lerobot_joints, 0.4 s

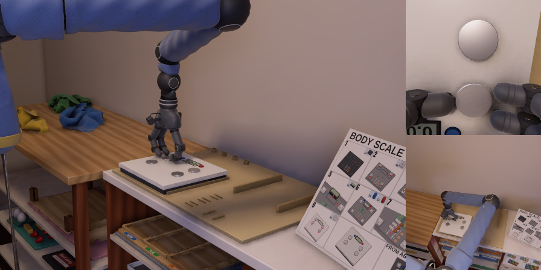R joints 93 17 -112 100 -67 -1 81, 714 31 48, 0 3 -100, -1 100 3, 38, tips 0 -31 159, 15 29 160, -15 28 160. Torso joints 803. Base. Camera -240 -1405 588, 59 77 -26, 80 -61 2
{"j1.pos": 93.1, "j2.pos": 16.8, "j3.pos": -111.9, "j4.pos": 99.5, "j5.pos": -67.3, "j6.pos": -0.6, "j7.pos": 81.5, "grip.pos": 25, "thumb_x.pos": 0.0, "thumb_y.pos": -31.3, "thumb_z.pos": 158.6, "index_x.pos": 15.2, "index_y.pos": 29.2, "index_z.pos": 160.2, "middle_x.pos": -15.2, "middle_y.pos": 28.3, "middle_z.pos": 159.9, "t1.pos": 803.0, "forward.pos": 0.0, "left.pos": 0.0, "turn_left.pos": 0.0}

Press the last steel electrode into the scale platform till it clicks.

{"j1.pos": 94.1, "j2.pos": 17.3, "j3.pos": -112.1, "j4.pos": 100.3, "j5.pos": -69.0, "j6.pos": -0.2, "j7.pos": 81.7, "grip.pos": 24, "thumb_x.pos": 0.0, "thumb_y.pos": -31.1, "thumb_z.pos": 158.9, "index_x.pos": 15.2, "index_y.pos": 28.7, "index_z.pos": 160.1, "middle_x.pos": -15.2, "middle_y.pos": 28.4, "middle_z.pos": 159.7, "t1.pos": 803.0, "forward.pos": 0.0, "left.pos": 0.0, "turn_left.pos": 0.0}
